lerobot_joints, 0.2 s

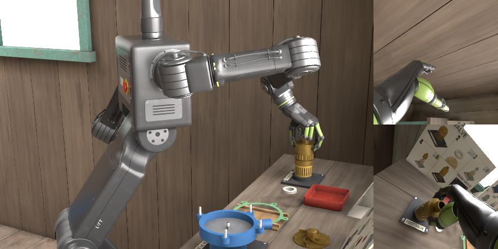R joints 100 18 -116 105 66 -91 135, 479 -98 120, 1 1 -100, 70 -72 0, 48, tips 15 15 124, 24 78 125, 6 79 125, -10 40 63, -21 39 57. L joints -27 14 70 124 96 -56 58, 298 482 264, 81 -58 11, -59 -77 25, 96, tips 15 12 123, 21 -106 124, 4 -106 125, -13 -107 122, -28 -104 102. Torso joints 432. Base. Camera -317 -1534 641, 26 93 -27, 96 -28 -2
{"right_j1.pos": 99.9, "right_j2.pos": 18.3, "right_j3.pos": -115.7, "right_j4.pos": 104.9, "right_j5.pos": 65.8, "right_j6.pos": -90.7, "right_j7.pos": 135.5, "right_grip.pos": 50, "right_thumb_x.pos": 15.4, "right_thumb_y.pos": 15.2, "right_thumb_z.pos": 124.4, "right_index_x.pos": 23.8, "right_index_y.pos": 78.0, "right_index_z.pos": 125.3, "right_middle_x.pos": 5.7, "right_middle_y.pos": 78.6, "right_middle_z.pos": 125.1, "right_ring_x.pos": -9.8, "right_ring_y.pos": 40.3, "right_ring_z.pos": 63.2, "right_little_x.pos": -20.9, "right_little_y.pos": 39.2, "right_little_z.pos": 56.8, "left_j1.pos": -26.9, "left_j2.pos": 14.0, "left_j3.pos": 69.8, "left_j4.pos": 124.3, "left_j5.pos": 96.0, "left_j6.pos": -56.4, "left_j7.pos": 57.6, "left_grip.pos": 100, "left_thumb_x.pos": 15.0, "left_thumb_y.pos": 12.0, "left_thumb_z.pos": 123.1, "left_index_x.pos": 21.1, "left_index_y.pos": -105.6, "left_index_z.pos": 124.2, "left_middle_x.pos": 4.0, "left_middle_y.pos": -106.2, "left_middle_z.pos": 125.3, "left_ring_x.pos": -12.6, "left_ring_y.pos": -106.9, "left_ring_z.pos": 121.5, "left_little_x.pos": -28.1, "left_little_y.pos": -104.4, "left_little_z.pos": 102.2, "t1.pos": 431.6, "forward.pos": 0.0, "left.pos": 0.0, "turn_left.pos": 0.0}

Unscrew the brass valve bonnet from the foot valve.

{"right_j1.pos": 103.0, "right_j2.pos": 26.1, "right_j3.pos": -119.7, "right_j4.pos": 113.9, "right_j5.pos": 54.1, "right_j6.pos": -75.7, "right_j7.pos": 116.5, "right_grip.pos": 35, "right_thumb_x.pos": 16.9, "right_thumb_y.pos": 47.6, "right_thumb_z.pos": 115.9, "right_index_x.pos": 21.9, "right_index_y.pos": 59.8, "right_index_z.pos": 121.8, "right_middle_x.pos": 5.8, "right_middle_y.pos": 62.5, "right_middle_z.pos": 120.5, "right_ring_x.pos": -9.8, "right_ring_y.pos": 40.3, "right_ring_z.pos": 60.9, "right_little_x.pos": -20.4, "right_little_y.pos": 39.7, "right_little_z.pos": 54.9, "left_j1.pos": -26.9, "left_j2.pos": 14.0, "left_j3.pos": 69.7, "left_j4.pos": 124.4, "left_j5.pos": 96.0, "left_j6.pos": -56.4, "left_j7.pos": 57.5, "left_grip.pos": 100, "left_thumb_x.pos": 15.0, "left_thumb_y.pos": 11.9, "left_thumb_z.pos": 123.1, "left_index_x.pos": 21.1, "left_index_y.pos": -105.6, "left_index_z.pos": 124.2, "left_middle_x.pos": 4.0, "left_middle_y.pos": -106.2, "left_middle_z.pos": 125.3, "left_ring_x.pos": -12.6, "left_ring_y.pos": -106.9, "left_ring_z.pos": 121.5, "left_little_x.pos": -28.2, "left_little_y.pos": -104.4, "left_little_z.pos": 102.2, "t1.pos": 432.2, "forward.pos": 0.1, "left.pos": 0.0, "turn_left.pos": 0.0}
